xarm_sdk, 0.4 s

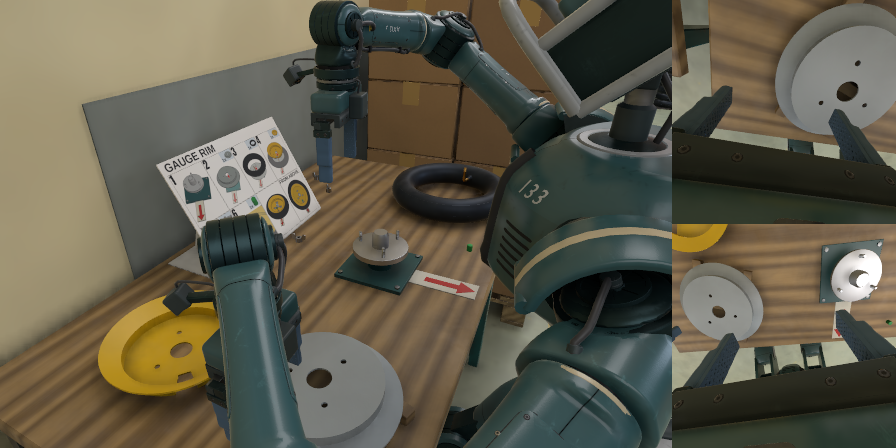R 410 -75 329, 0 0 -100, 0 -100 0, 110. L 389 260 160, 0 -6 -100, -13 -99 6, 110. Base. Camera 178 569 584, 31 -82 -48, -94 -34 -2
right.set_servo_cartesian([409.8, -74.6, 329.4, -179.9, 0.0, -0.1])
right.set_gripper_position(850)
left.set_servo_cartesian([388.7, 259.6, 160.1, 176.8, -0.3, -7.7])
left.set_gripper_position(850)
base.move(0.0, 0.0, 0.0)

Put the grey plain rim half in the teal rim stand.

right.set_servo_cartesian([402.3, -61.0, 295.0, -179.4, 0.1, -1.3])
right.set_gripper_position(703)
left.set_servo_cartesian([388.7, 259.4, 146.7, 176.7, -0.3, -7.7])
left.set_gripper_position(672)
base.move(-0.2, -0.2, 0.0)
